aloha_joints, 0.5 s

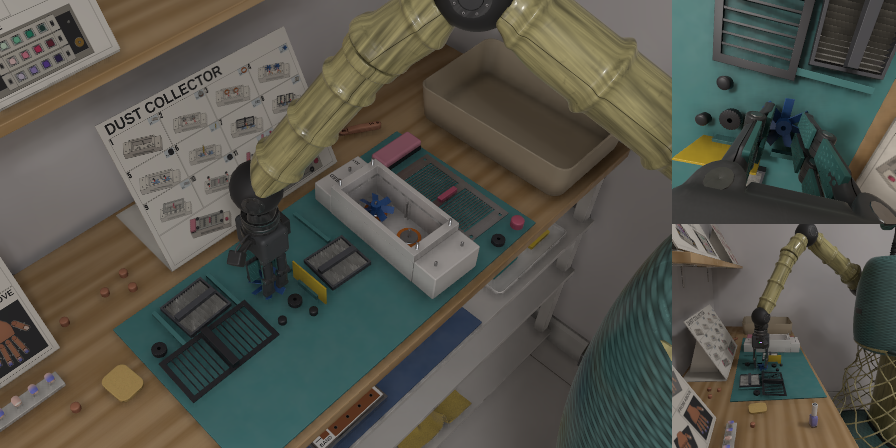R joints 124 -14 22 92 -18 -34 135, 737 99 33, 0 0 -100, 100 -9 0, 33. Torso joints 643. Base. Camera 82 604 1124, 45 -47 -76, -73 -69 0
[2.171, -0.251, 0.378, 1.597, -0.317, -0.585, 2.348, 0.29, 0.643, 0.000, 0.000, 0.000]

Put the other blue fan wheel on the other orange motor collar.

[2.171, -0.250, 0.378, 1.599, -0.317, -0.584, 2.347, 0.12, 0.643, 0.000, 0.000, 0.000]
